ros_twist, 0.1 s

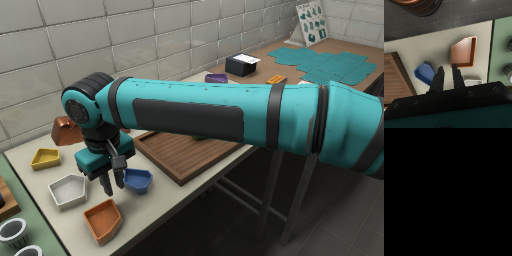R 593 318 82, 0 0 -100, -19 98 0, 20. Camera 146 433 539, 66 -50 -57, -60 -80 0

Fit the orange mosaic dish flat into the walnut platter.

twist: {linear: {x: -0.046, y: 0.187, z: -0.041}, angular: {x: 0.02, y: 0.00, z: -0.46}}
gripper: {position: 0.020}
